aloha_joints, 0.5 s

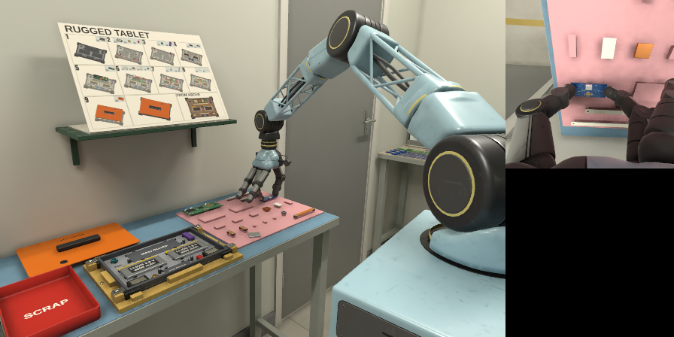R joints 39 58 20 72 -21 54 -100, 796 -383 36, 0 0 -100, 8 100 0, 51, tips 0 -38 176, 30 125 156, 0 37 178, -30 121 160. Torso joints 479. Base. Camera -9 570 461, 66 -71 -25, -73 -68 0
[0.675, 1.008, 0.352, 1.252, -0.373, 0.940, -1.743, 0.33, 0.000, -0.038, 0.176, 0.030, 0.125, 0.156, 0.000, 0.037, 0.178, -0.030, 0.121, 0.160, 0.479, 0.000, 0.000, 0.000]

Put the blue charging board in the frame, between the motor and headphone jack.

[0.675, 1.010, 0.352, 1.251, -0.372, 0.940, -1.743, 0.19, 0.000, -0.027, 0.174, 0.030, 0.116, 0.164, 0.000, 0.020, 0.175, -0.030, 0.113, 0.166, 0.479, 0.000, 0.000, 0.000]
